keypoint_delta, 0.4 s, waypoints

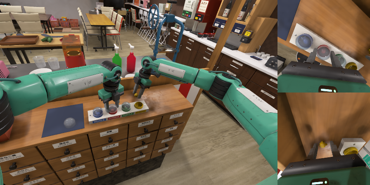R 33 503 632, -24 96 -15, 55 0 -84, 43. L -93 479 479, 0 100 1, 73 0 69, 47. Camera 525, 5 61 79, 100 -9 0

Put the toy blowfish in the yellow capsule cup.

R500499500509500485489501517 L500500500491500492507500507
